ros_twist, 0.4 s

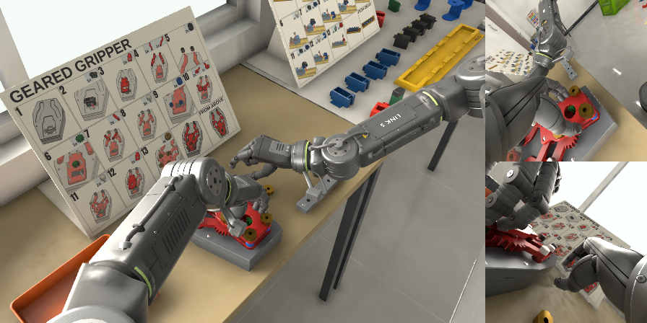R 550 -170 50, 58 24 -78, 72 28 63, 16, tips 12 20 105, 12 59 106, 5 36 62, -8 33 55, -18 33 50. L 462 -68 71, -2 -3 -100, 9 100 -3, 53, tips 13 -6 105, 20 -71 105, 5 -71 105, -9 -36 48, -18 -35 43. Base. Camera 199 316 701, 40 -56 -72, -80 -59 1

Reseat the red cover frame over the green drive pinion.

right_twist: {linear: {x: 0.000, y: 0.000, z: 0.000}, angular: {x: 0.00, y: 0.00, z: 0.00}}
right_gripper: {position: 0.015}
right_thumb: {thumb_x: 0.000, thumb_y: 0.000, thumb_z: 0.000}
right_index: {index_x: 0.000, index_y: 0.000, index_z: 0.000}
right_middle: {middle_x: 0.000, middle_y: 0.000, middle_z: 0.000}
right_ring: {ring_x: 0.000, ring_y: 0.000, ring_z: 0.000}
right_little: {little_x: 0.000, little_y: 0.000, little_z: 0.000}
left_twist: {linear: {x: 0.000, y: 0.000, z: 0.000}, angular: {x: 0.00, y: 0.00, z: 0.00}}
left_gripper: {position: 0.071}
left_thumb: {thumb_x: 0.000, thumb_y: 0.023, thumb_z: -0.001}
left_index: {index_x: 0.000, index_y: -0.019, index_z: 0.000}
left_middle: {middle_x: 0.000, middle_y: -0.019, middle_z: 0.000}
left_ring: {ring_x: 0.000, ring_y: 0.006, ring_z: 0.009}
left_little: {little_x: 0.000, little_y: 0.005, little_z: 0.011}
cmd_vel: {linear: {x: 0.000, y: 0.000}, angular: {z: 0.000}}
